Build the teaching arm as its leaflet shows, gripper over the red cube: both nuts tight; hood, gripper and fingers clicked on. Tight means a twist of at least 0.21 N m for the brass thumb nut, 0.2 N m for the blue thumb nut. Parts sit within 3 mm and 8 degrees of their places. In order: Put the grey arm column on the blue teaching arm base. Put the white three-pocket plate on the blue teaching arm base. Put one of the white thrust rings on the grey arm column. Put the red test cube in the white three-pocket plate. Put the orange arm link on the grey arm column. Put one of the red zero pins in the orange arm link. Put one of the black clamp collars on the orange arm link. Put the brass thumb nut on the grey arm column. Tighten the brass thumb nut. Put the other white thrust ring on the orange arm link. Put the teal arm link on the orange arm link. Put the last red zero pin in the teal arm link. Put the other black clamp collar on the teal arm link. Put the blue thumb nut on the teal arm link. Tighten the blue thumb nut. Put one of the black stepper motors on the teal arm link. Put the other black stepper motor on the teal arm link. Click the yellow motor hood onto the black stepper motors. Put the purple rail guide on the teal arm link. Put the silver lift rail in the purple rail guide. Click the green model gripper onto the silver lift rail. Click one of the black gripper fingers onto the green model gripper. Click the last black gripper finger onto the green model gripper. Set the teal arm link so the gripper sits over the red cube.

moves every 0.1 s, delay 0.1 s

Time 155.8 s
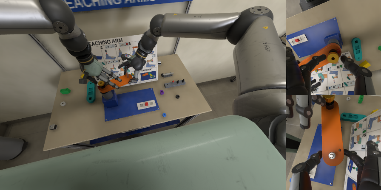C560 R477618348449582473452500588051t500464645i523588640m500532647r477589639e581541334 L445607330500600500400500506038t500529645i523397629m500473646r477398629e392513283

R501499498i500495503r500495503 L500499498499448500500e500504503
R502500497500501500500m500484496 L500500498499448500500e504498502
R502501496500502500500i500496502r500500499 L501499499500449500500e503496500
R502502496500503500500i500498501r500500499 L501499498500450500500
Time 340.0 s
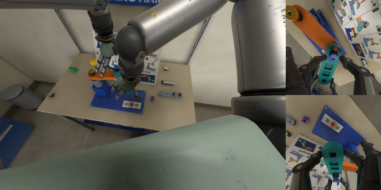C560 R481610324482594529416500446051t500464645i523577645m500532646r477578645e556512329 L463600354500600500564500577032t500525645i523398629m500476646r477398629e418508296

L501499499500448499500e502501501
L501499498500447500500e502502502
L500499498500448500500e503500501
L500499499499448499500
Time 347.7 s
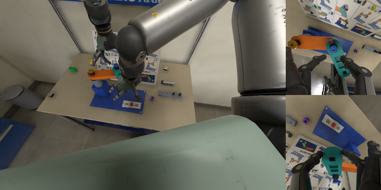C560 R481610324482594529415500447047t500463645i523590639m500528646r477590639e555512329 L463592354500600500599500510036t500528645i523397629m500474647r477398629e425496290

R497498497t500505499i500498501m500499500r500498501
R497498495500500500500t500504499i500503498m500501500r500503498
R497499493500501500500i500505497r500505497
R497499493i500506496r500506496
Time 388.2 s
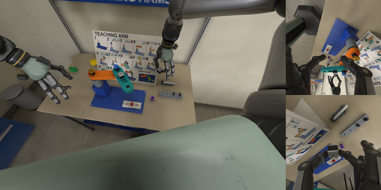C560 R524613360492599494575502434022t500479644i523578645m500519646r477577645e591518325 L413594322540591509478501598039t500529645i523398629m500472647r477400632e363522242

R457480463496467497500
R457480464495468498500
R456480465495468499500e451479497
R457481465494469499500e450478493
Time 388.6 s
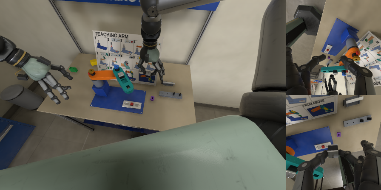C560 R505604344502599486597495478022t500479644i523578645m500519646r477577645e573509326 L413595322540591509478500598039t500529645i523398629m500472647r477400632e363522242

R458481464494471500500e451483492
R458481465494473501500
R459482469494475501500
R462485475494478501500
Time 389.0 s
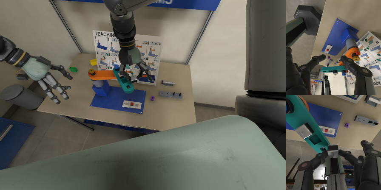C560 R487596329510598480597494522022t500479644i523578645m500519646r477577645e552500322 L413594322540591509478500598039t500529645i523398629m500472647r477400632e363522243

R470494492494482501500
R481502510495486501500
R493507520497489501500
R502509522498492501500
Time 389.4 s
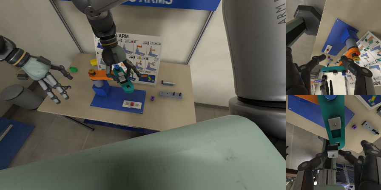C560 R475595328515596476588498547022t500479644i523578645m500519646r477577645e535499317 L414594322540591509478500598039t500529645i523398629m500472647r477400632e363522243

R505507517498494501500
R504504511499496501500
hold
R501500500
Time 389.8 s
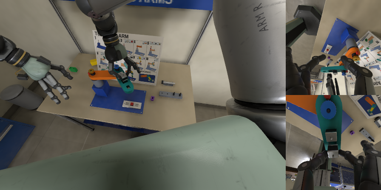C560 R475598335516595475584500554022t500479644i523578645m500519646r477577645e530501317 L414594322540591509478500598039t500529645i523398629m500472647r477400632e363522242

hold
hold
hold
hold
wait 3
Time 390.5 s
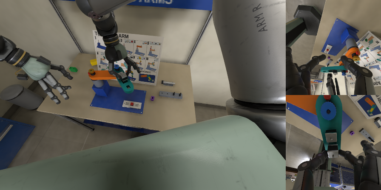C560 R475598335516595475584500554022t500479644i523578645m500519646r477577645e530501317 L414594322540591509478500598039t500529645i523398629m500472647r477400632e363522243

R503499499
hold
hold
hold
R501501499499500496500
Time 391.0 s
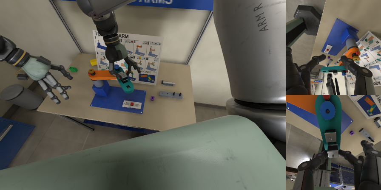C560 R476598335516595475584500554022t500479644i523578645m500519646r477577645e530501317 L414594322540591509478500598039t500529645i523398629m500472647r477400632e363522242

R500502499497501493500
R498503499496502489500
R498504500496502487500
R498502499498501492500
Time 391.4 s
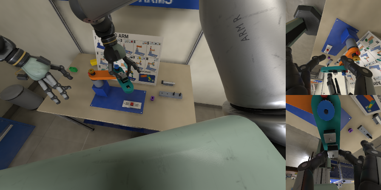C560 R476599335526592471585493552022t500479644i523578645m500519646r477577645e519503313 L413594322540591509478500598039t500529645i523398629m500472647r477400632e363522242

hold
hold
hold
R502499499
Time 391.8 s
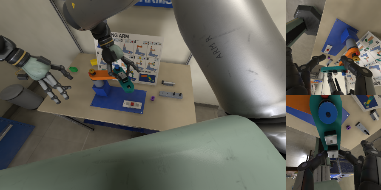C560 R475600335532590469585488552022t500479644i523578645m500519646r477577645e512505309 L414594322540591509478500598039t500529645i523398629m500472647r477400632e364522243

hold
hold
hold
R503502499501500502500
